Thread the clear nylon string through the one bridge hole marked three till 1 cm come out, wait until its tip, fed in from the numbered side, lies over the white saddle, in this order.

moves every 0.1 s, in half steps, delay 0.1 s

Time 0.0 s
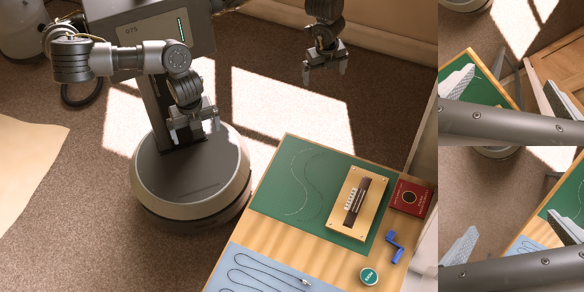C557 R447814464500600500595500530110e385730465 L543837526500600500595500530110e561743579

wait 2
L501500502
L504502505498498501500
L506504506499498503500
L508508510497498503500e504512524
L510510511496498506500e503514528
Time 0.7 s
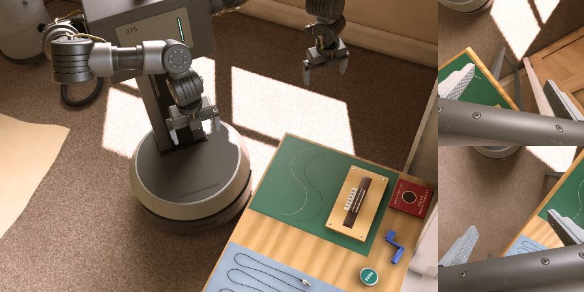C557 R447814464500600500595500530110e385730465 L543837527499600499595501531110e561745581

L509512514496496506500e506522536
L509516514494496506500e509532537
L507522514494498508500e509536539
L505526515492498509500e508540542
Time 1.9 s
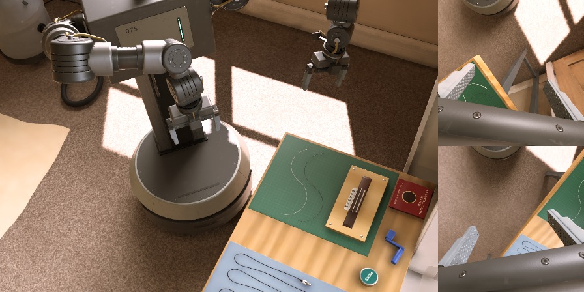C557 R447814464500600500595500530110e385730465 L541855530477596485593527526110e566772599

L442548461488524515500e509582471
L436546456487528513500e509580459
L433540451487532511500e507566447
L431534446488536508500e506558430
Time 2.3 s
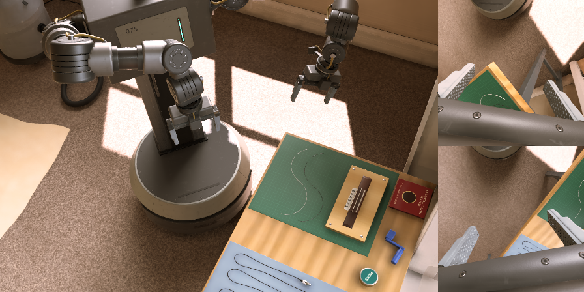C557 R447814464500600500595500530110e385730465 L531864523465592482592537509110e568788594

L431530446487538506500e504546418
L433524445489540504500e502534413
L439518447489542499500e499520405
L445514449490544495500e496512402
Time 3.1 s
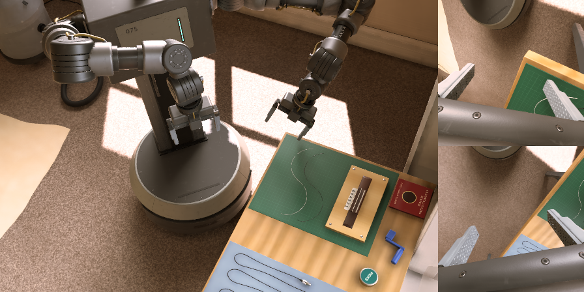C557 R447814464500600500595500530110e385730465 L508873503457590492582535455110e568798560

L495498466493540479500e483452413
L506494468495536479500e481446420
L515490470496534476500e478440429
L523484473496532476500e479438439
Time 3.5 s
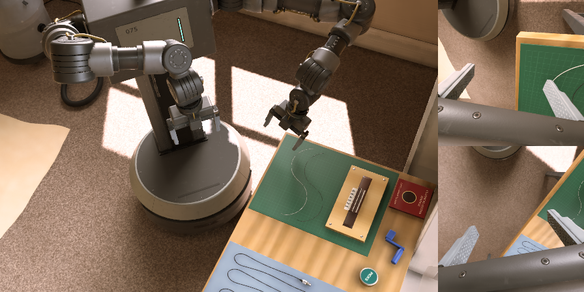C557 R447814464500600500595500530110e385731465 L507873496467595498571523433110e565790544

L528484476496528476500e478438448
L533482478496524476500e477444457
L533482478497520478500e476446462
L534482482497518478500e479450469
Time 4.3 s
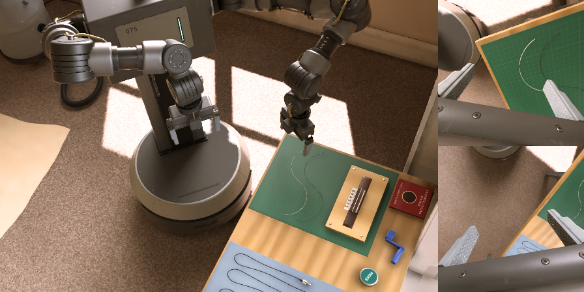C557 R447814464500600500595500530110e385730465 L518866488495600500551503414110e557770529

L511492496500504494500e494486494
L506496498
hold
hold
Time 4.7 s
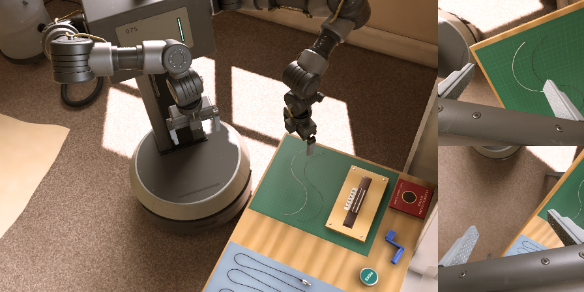C557 R447814464500600500595500530110e385730465 L521865487500600500548500412110e556766528

L502512499500500500460
L504526501500500500460
L507544502500498500460
L506554500500498500460e504544494
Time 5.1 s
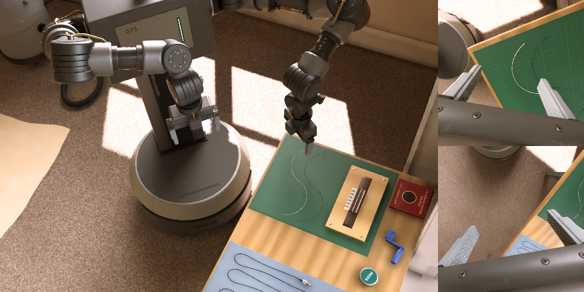C557 R447814464500600500595500530110e385730465 L521868487500600500548500412083e556768527

L506556500500498500460e505554496
L504550501499498498460e502546495
L503540501499498498462e501534496
L500528500
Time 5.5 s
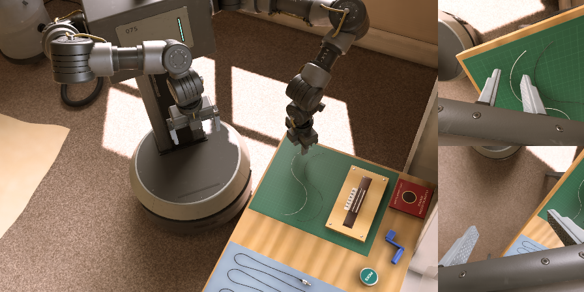C557 R447814464500600500595500530110e385730465 L522878487500600500550500413025e557776526

L500514500
hold
L500500500
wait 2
L500500500500500500507
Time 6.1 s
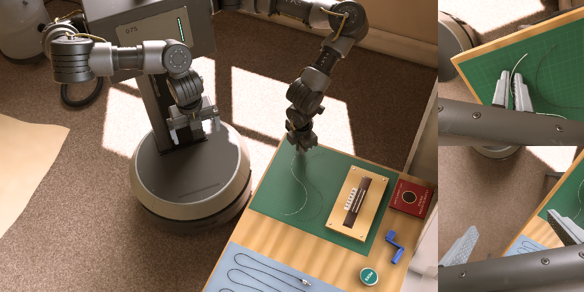C557 R447814464500600500595500530110e385730465 L522881487501600500550500413008e556779526

hold
hold
hold
L500498500500500500495
hold
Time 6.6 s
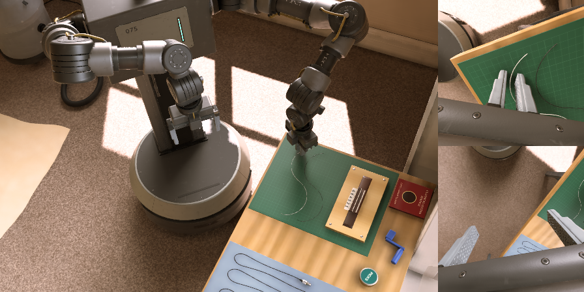C557 R447814464500600500595500530110e385730465 L522881487500600500550500413015e556779526

hold
L498500501
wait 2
L500500500500500500513
hold
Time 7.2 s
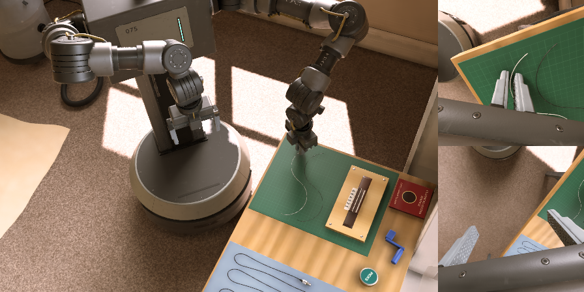C557 R447814464500600500595500530110e385730465 L522880487500600500550500413009e556779526

hold
hold
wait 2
L500500500500500500487
hold
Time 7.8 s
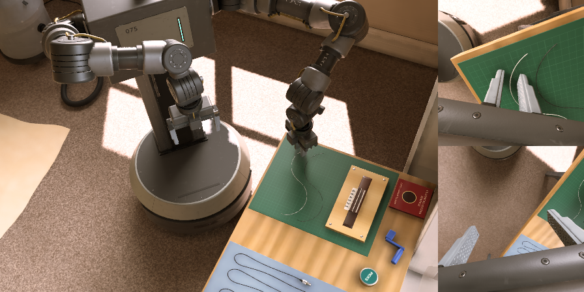C557 R447814464500600500595500530110e385730465 L522881487500600500550500413022e556779526

hold
hold
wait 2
L500500500500498500500
L500502500501494502500
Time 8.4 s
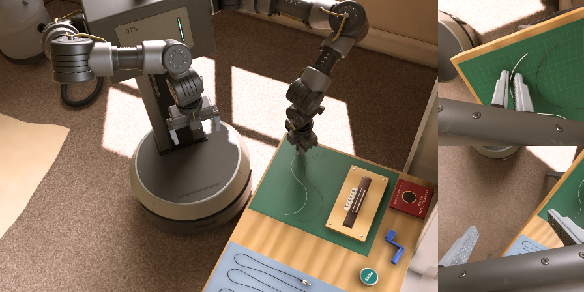C557 R447814464500600500595500530110e385730465 L522881487500600500550500413009e557779526

L501504502501494502500
L501506502
L500508500
L500510500
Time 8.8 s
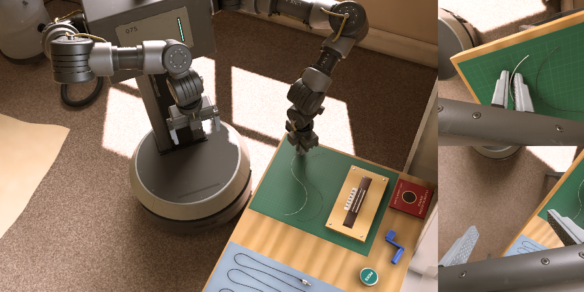C557 R447814464500600500595500530110e385730465 L523881487500600500552501415009e557780526

L500500500
hold
hold
hold
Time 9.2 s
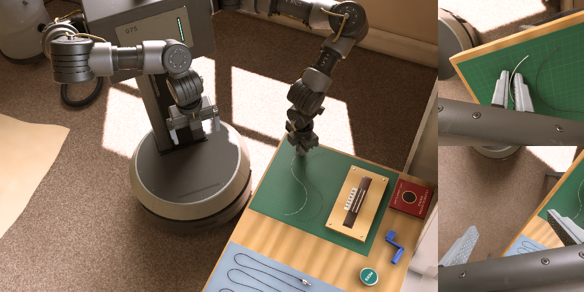C557 R447814464500600500595500530110e385730465 L523882487500600500552501415009e557780526

hold
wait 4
L498500501500500500497
hold
hold
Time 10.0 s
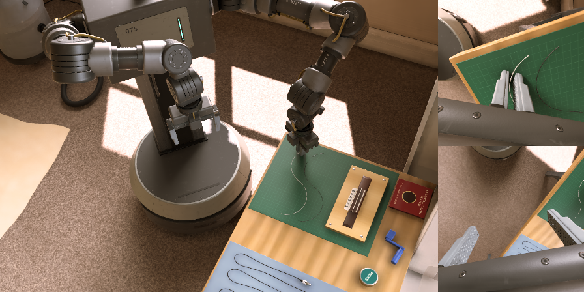C557 R447814464500600500595500530110e385730465 L523882487500600500552500415009e557780526

L500500500
L500500500500500500497
hold
hold
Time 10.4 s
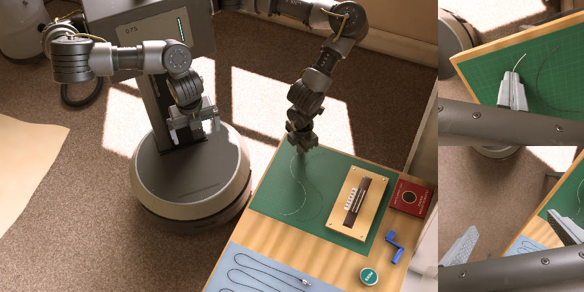C557 R447814464500600500595500530110e385730465 L523882488500600500552501415000e557780526

hold
hold
hold
hold
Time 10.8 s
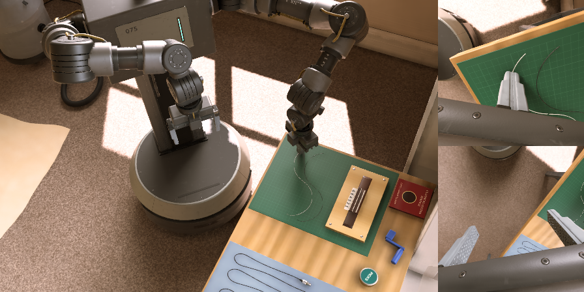C557 R447814464500600500595500530110e385730465 L523882487500600500552500415000e557780526

L500500500
hold
hold
hold
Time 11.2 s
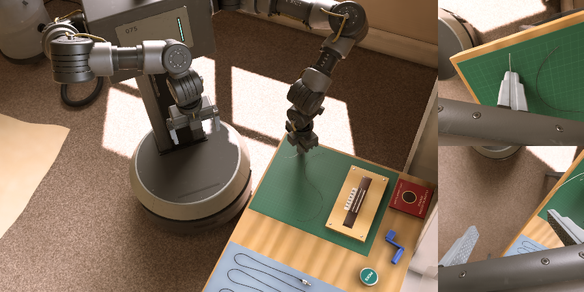C557 R447814464500600500595500530110e385730465 L523881487500600501552501415000e557780526

hold
hold
hold
hold
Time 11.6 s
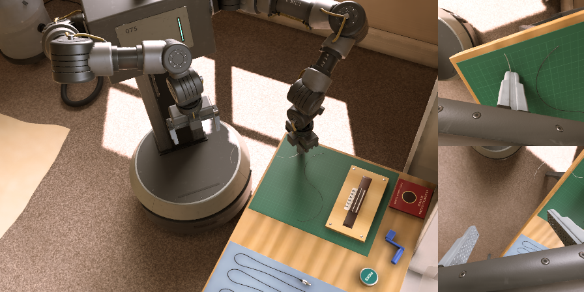C557 R447814464500600500595500530110e385730465 L523881487500600500552501415000e557780526

hold
hold
hold
hold
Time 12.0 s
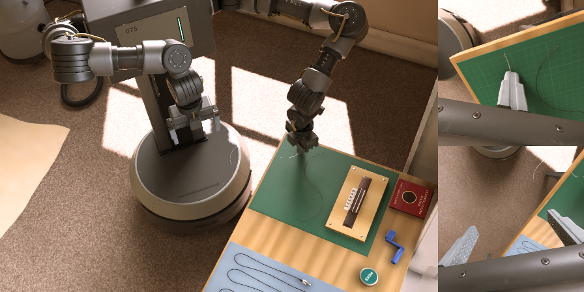C557 R447814464500600500595500530110e385730465 L523881487500600500552501415000e557780526

L499500498500496500500
L499500498500490500500
L500500500498482501500
L498500501498476501500
L499500503500470500500
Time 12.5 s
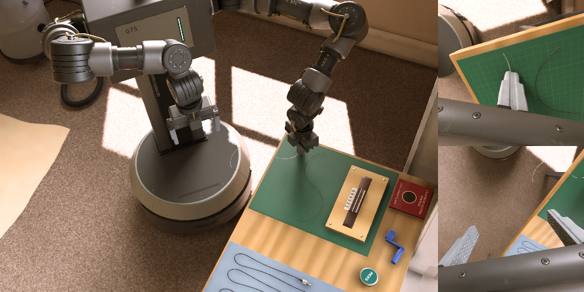C557 R447814464500600500595500530110e385730465 L523881487499600500559500419000e557780527

L499500503500466500500
L497500503500462500500
L497500503500460500500
L497500503500460500500
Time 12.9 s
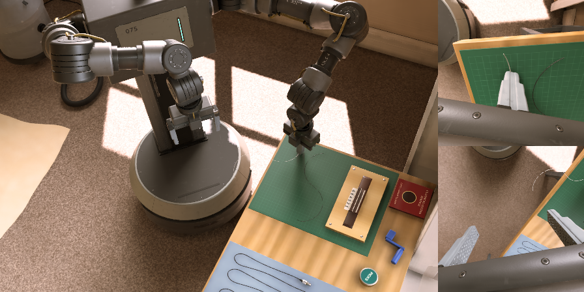C557 R447814464500600500595500530110e385730465 L522881488499600500573500432000e557781527

L497500503500460500500
Re500500500 L495500504500460500500e499498496
L495500504502460499500
L494500502500460500500
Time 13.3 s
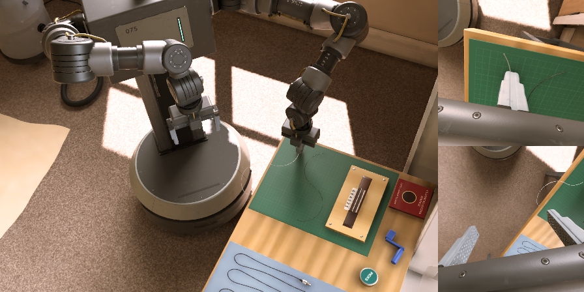C557 R447814464500600500595500530110e385730465 L521881488499600499590500457000e557782527

L496500501500460500500
L497500503500460500500
L497500503500464500500
L499502503500468500500
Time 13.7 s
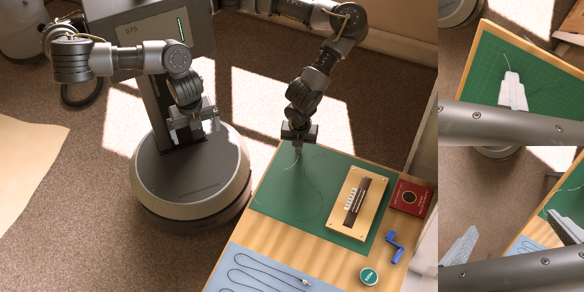C557 R447814464500600500595500530110e385730465 L521881488500600499598500479000e557782527

L498502501500474500500
L500502500502480499500
L500502500500486500500
L500502500500492500500
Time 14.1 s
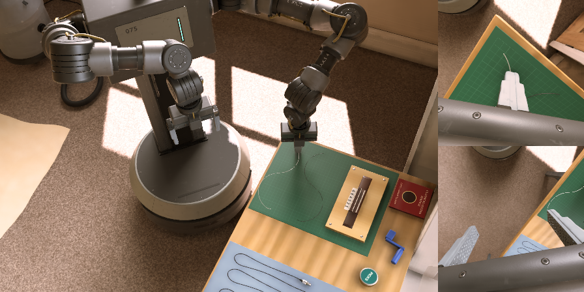C557 R447814464500600500595500530110e385730465 L520881489500600499600500497000e558783527

hold
hold
hold
L500500500500502500522
hold
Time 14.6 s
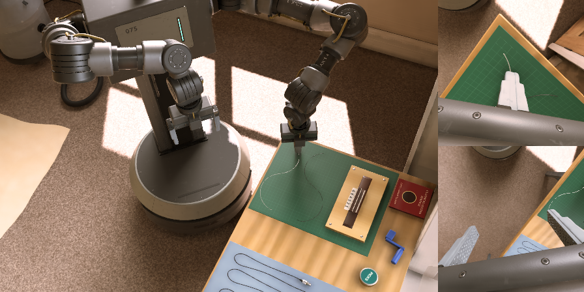C557 R447814464500600500595500530110e385730465 L520881489500600499600500501000e558783527

hold
hold
hold
hold
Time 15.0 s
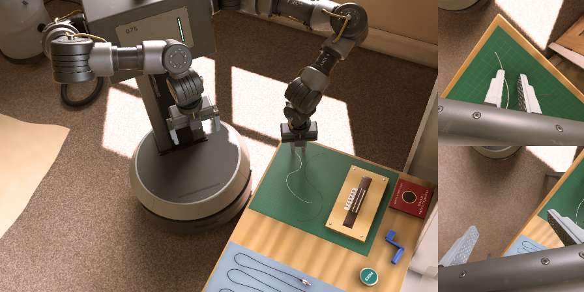C557 R447814464500600500595500530110e385730465 L521881489500600499600500501022e558783528

hold
hold
hold
hold
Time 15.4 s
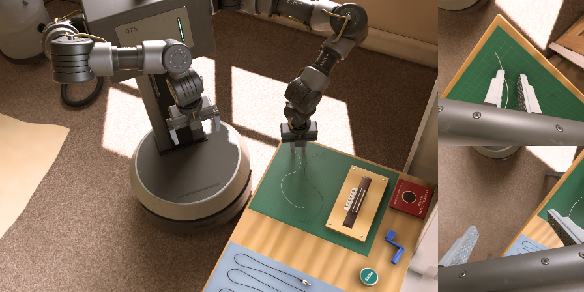C557 R447814464500600500595500530110e385730465 L521881489500600499600500500022e558783528

hold
hold
L500498500
L500494500
L500488500
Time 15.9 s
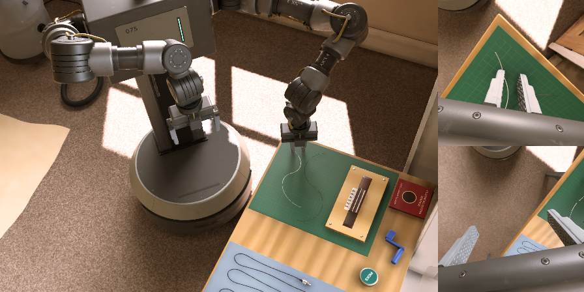C557 R447814464500600500595500530110e385730465 L521881489500600499600500500022e558783528

L500486500
L500488500
hold
hold
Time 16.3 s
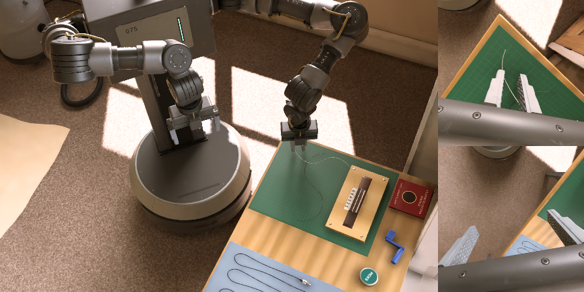C557 R447814464500600500595500530110e385730465 L521879489500600499600500500022e558782528

hold
L500498500496500495500
L498496501492500490500
L498494501488500485500
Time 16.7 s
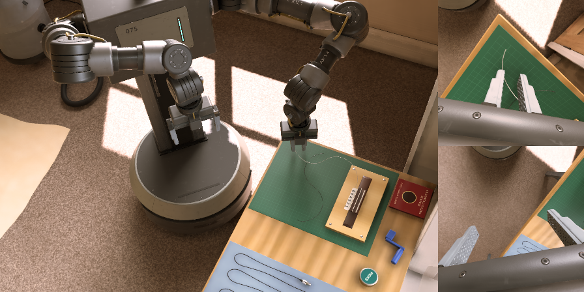C557 R447814464500600500595500530110e385730465 L521879489501600498600499500022e558782528

L498492501487500481500
L500492500484500478500e485490474
L500492500484500478500
L500492500485500482500
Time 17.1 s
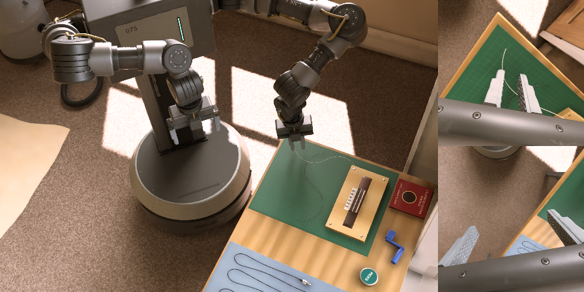C557 R447814464500600500595500530110e385730465 L521877489514598489599486501022e556781525

L500496500489500487500
L500496500
hold
hold
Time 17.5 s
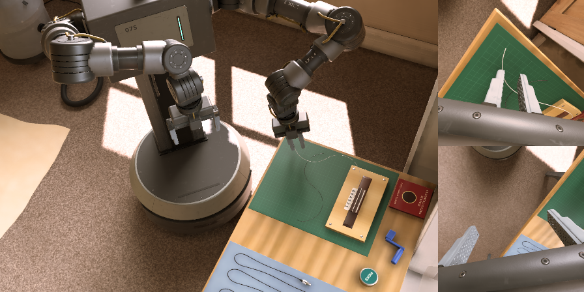C557 R447814464500600500595500530110e386730464 L520877489521596483598479502022e554780521

hold
L500504500503500503500
L501510502508500510500
L501516502514500516500
L500518500518500521500
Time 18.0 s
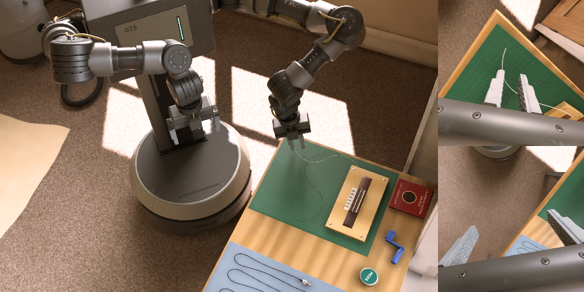C557 R447814464500600500595500530110e386730464 L521878489518597486598482502022e554781522

L500516500518500521500
L499514498516500522500
L500510500512500517500
L500508500508500512500
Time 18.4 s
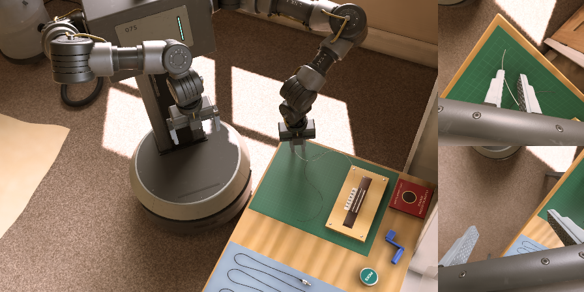C557 R447814464500600500595500530110e385730464 L521881489504600497600496500022e557782526

hold
hold
hold
hold
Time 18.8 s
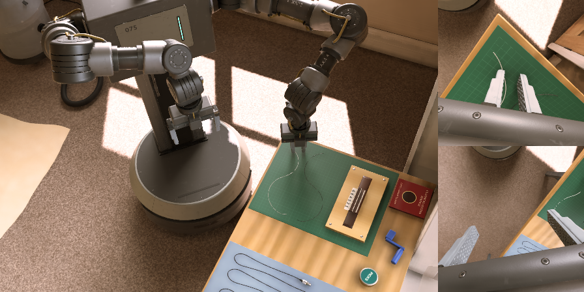C557 R447814464500600500595500530110e386730464 L521881489500600500600500500022e557783527

hold
hold
hold
hold
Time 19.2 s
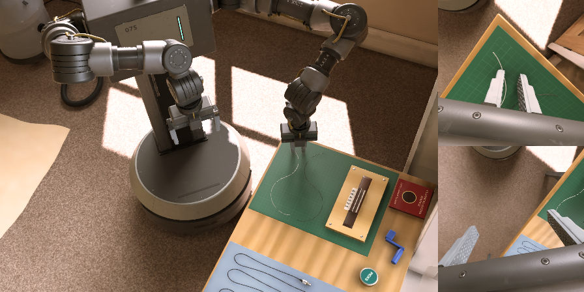C557 R447814464500600500595500530110e386730464 L521881489500600500600500500022e557783527

R515512499501500497460e508502504
R533528497502500493460e518508502
R559548493504502488460e530530494
R577564491505502484460
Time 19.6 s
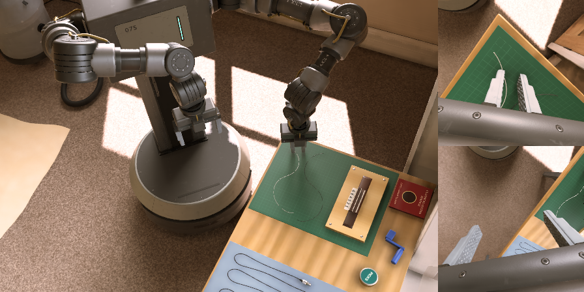C557 R450817464503600501595497530092e387730465 L521881489500600500600500500022e557783527

R587578489506502479460
R592582490507502477460
R590584490506504475460
R590586492506504475467
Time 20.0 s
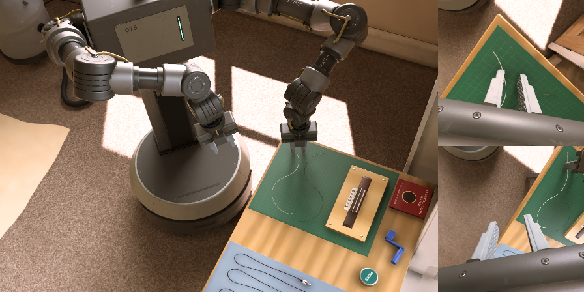C557 R467832462515599505595484528034e395742461 L521881489500600500600500500022e557783527

R590590492505504473500
R588590493507504470500
R585594494508504468500
R581596496507504466500e516594490
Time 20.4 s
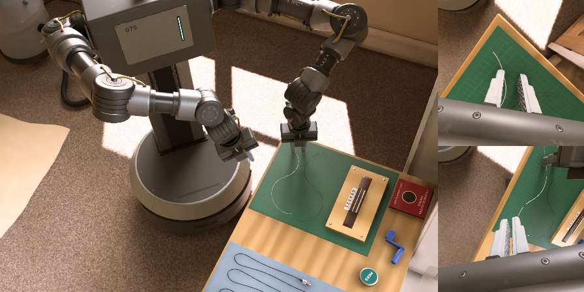C557 R486851461535593510590464524006e402765458 L521881489500600500600500500022e557783527

R573594498507504466500e516588497
R563590499506504468500e513584500
R551582501505504477500e520574508
R539570502
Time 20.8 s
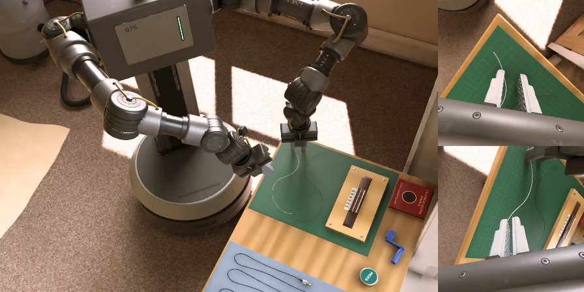C557 R497866461551585513583448520006e405777458 L521881489500600500600500500022e557783527

R527554504
R518536504
R507520502
hold
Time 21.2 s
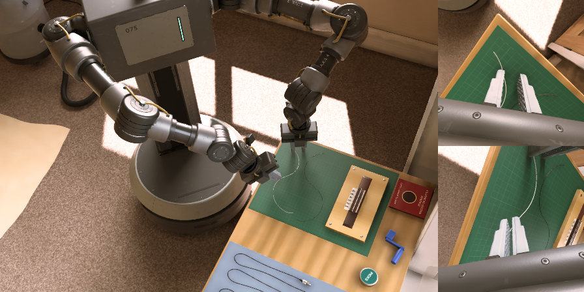C557 R503876461553584513582445519006e410787461 L521882489500600500600500500022e557783527

hold
R500500500
hold
R498498501
R493492498
R492484494
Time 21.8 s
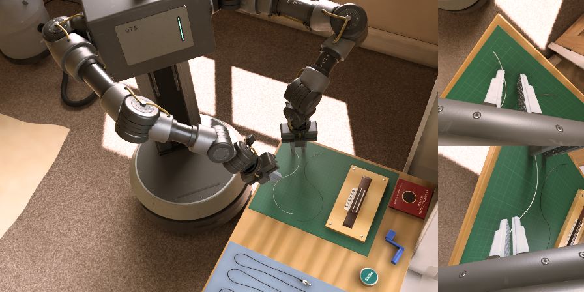C557 R502877461553584513582445519006e410788461 L521882489500600500600500500022e557783527

R494480489
R499480484
R505486477
R507496478
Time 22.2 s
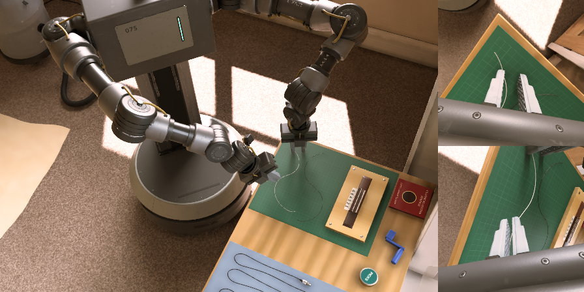C557 R501873459553584513581445519006e409785460 L521882489500600500600500500022e557783527

R508508487
R502518495
R499522498
R496524501
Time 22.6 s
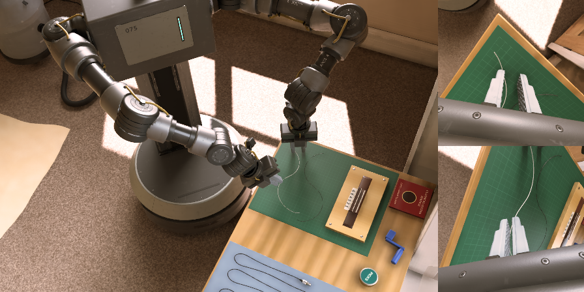C557 R503874456553584513582445519006e410786461 L521882489500600500600500500022e557783527

R495522504
R495516504
R497508503
R498504501500500500497
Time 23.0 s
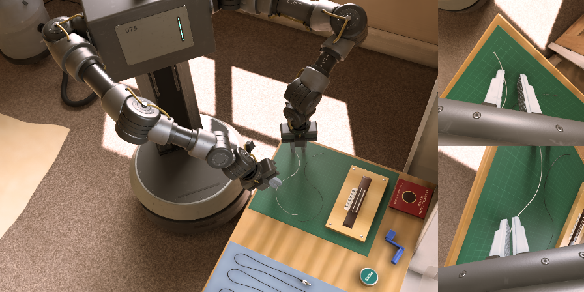C557 R502878457553584513582445519006e410789462 L521882489500600500600500500022e557783527

hold
hold
R500500500500500500509
hold
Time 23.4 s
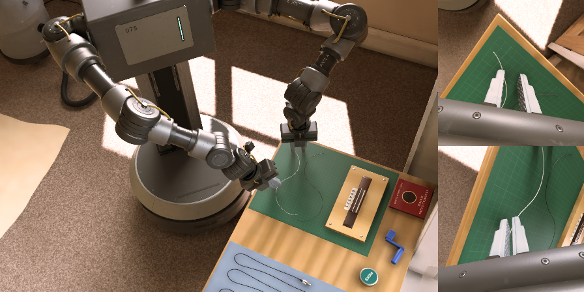C557 R502879457553584513582445519006e410789462 L521882489500600500600500500022e557783527

hold
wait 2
R500492500
R500482500
R500472500
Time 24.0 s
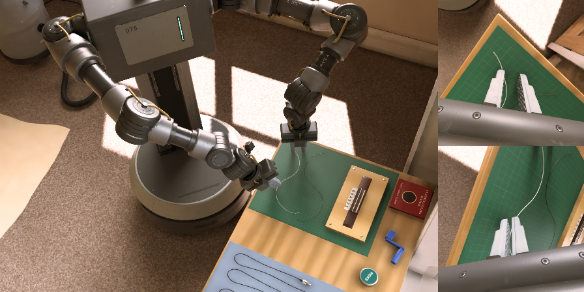C557 R502879457553584513582445519005e410789462 L521882489500600500600500500022e557783527

R499468498
R504468492
R506470487
R509478489
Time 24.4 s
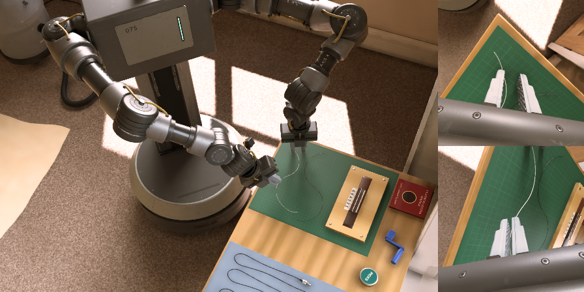C557 R502873456553584513582445519005e410785461 L521882489500600500600500500022e557783527

R508488493500498500500
hold
hold
hold
